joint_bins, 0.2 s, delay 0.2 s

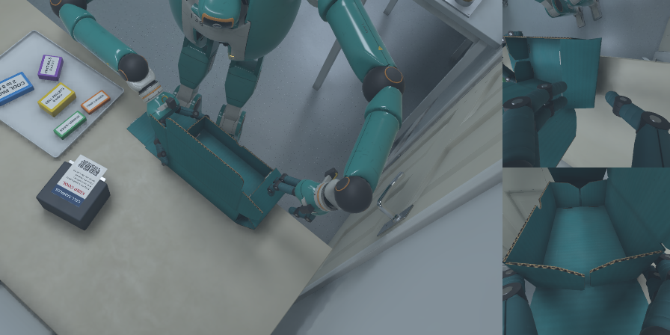R joints 47 37 -49 111 54 -41 87, 450 65 887, 32 80 -50, 93 -37 1, 126, tips 0 -84 139, 12 87 138, -12 83 141. L joints 81 64 -57 54 112 -99 -98, 547 347 988, -13 -43 -90, 28 85 -45, 52, tips 0 35 145, 12 -34 146, -12 -34 147. Torso joints 472. Base. Camera 992 248 1963, -45 0 -89, -34 93 17

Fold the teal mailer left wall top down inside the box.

128 128 128 128 128 129 129 255 128 128 128 128 128 128 128 128 128 128 128 128 128 128 128 128 106 128 128 128 128 128 128 128 128 128 128 128 128 128
